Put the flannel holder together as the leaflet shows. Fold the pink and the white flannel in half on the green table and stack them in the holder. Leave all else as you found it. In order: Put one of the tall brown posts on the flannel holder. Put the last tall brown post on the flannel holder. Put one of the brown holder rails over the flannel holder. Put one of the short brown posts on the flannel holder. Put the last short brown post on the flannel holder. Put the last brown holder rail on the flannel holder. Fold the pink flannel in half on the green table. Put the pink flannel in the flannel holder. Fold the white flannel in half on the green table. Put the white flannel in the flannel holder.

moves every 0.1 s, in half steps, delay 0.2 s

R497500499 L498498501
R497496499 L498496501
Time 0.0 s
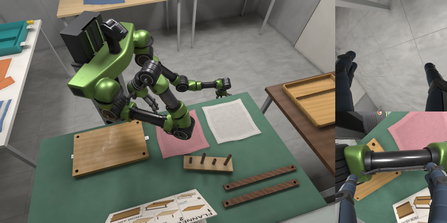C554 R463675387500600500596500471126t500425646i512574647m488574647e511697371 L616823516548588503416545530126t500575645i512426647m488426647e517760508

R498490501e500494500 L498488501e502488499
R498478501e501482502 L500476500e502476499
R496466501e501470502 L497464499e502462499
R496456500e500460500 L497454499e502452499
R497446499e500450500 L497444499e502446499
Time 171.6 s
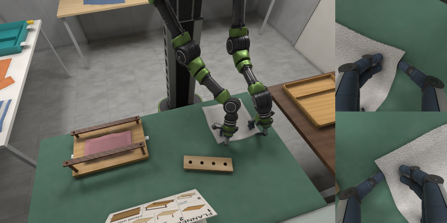C554 R570740376499600505509495600029t500478645i512523647m488524647e520646449 L618740388499600505551505414030t500523645i512476647m488476647e593660482

Rt500506500i500494500 Lt500495500i500507499
Rt500506500i500494500 Lt500494500i500503499m500507500
Rt500506499i500493499 Lt500494499m500502499
Rt500506500i500497499 Lt500494500i500502499
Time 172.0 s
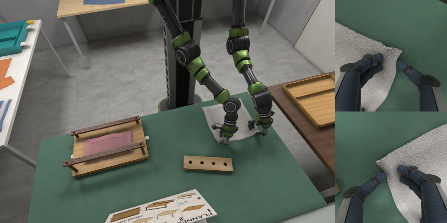C554 R570740376499600505509495600021t500484646i512520647m488523647e520646449 L618739388499600506551505414025t500519646i512477648m488477648e593660481

Rt500506500 Lt500493500
Rt500505500
Rt500506500 Lt500493499i500503499m500502499
Rt500506500i500497499 Lt500494498i500505499m500504499
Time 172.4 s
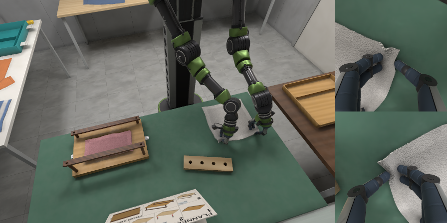C554 R570740376499600505509495599015t500490646i512520648m488523647e520646448 L619739388499600505551505414021t500515646i512476648m488476647e593660481

Rt500506500m500499500 Lt500489495i500510497m500509498
Rt500504498i500494498m500495499 Lt500484492i500515495m500513496
Rt500509495i500488497m500489498 Lt500484492i500516495m500513496
Rt500513492i500483495m500485496 Li500513496m500510497
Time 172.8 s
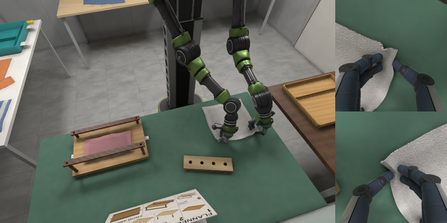C554 R570740375499600505509495600009t500497646i512521647m488524647e520646448 L619739387499600505551505414016t500510646i512476647m488478647e593660481

Rt500513492i500484495m500485495
hold
hold
Rt500511494 Lt500493497i500510497
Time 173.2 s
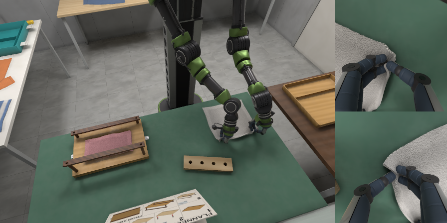C554 R570740376499600505509495600000t500501643i512517646m488519646e520646449 L618740388499600505551505414000t500500641i512483645m488486645e593660482

hold
R494490500 L498490501m500507498
R493474503 L497474503i500510497
R490458508 L493458509t500493497i500509497
R490446519m500490497 L491446521i500506498m500508497
R490444530 L488444530t500493497
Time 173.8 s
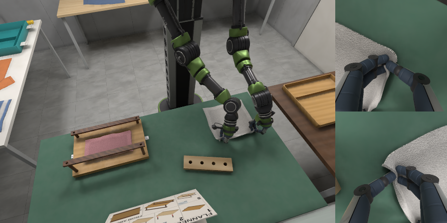C554 R570738375499600505509495600000t500501643i512517646m488518646e519648450 L618738387499600505551505414000t500499641i512489644m488486645e593660482

R490450536 L489450534m500509497
R492466531 L492464529
R494482517 Lt500493496i500505498
hold
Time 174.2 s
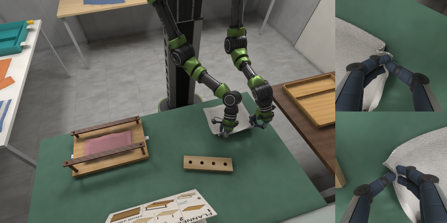C554 R569729379499600504509496600000t500501643i512517647m488517646e513654457 L617729391499600505551504414000t500498641i512491644m488486645e591663489

hold
L498498501
R499498503
hold
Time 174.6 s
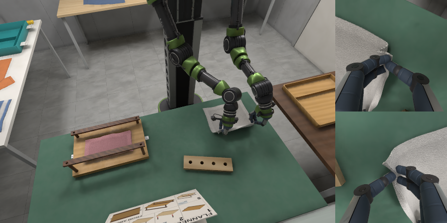C554 R568727381499600505509495600000t500501643i512517647m488517646e512656459 L617727393499600505551505414000t500498641i512491644m488486645e591664491

hold
R498498505 L499498503
hold
L499498503
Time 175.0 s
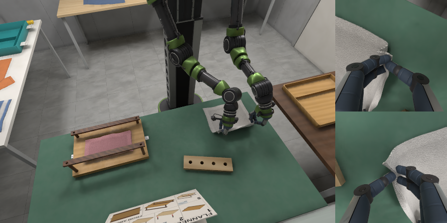C554 R568727381499600505509495600000t500501643i512517647m488517646e512656459 L616727393499600505551505414000t500498641i512491644m488486645e591664491

hold
hold
R493484522502500499500 L493486522
R489472545503500501500 L489474545503500501500
R483464573503500501500 L481464574504500500500
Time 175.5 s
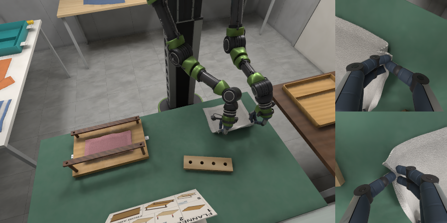C554 R568727382499600505509495600000t500501643i512517647m488517646e512656459 L616727394499600505551505414000t500498641i512491644m488486645e591664491

R476464590504500500500 L476462590504500500500
R472474602505500502500 L474474602504500500500
R472490607507500502500 L474488606505500502500
R474508606 L474508606507500502500
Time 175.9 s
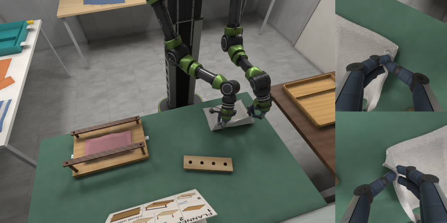C554 R566722392499600506509494599000t500501643i512517647m488517646e506661467 L614722404499600507551506414000t500498641i512491644m488486645e589667501

R474522602507500502500 L474522602507500502500
R477532592 L477532592
R480538578505500502500 L481538580504500500500
R484544566 L484544566504500500500
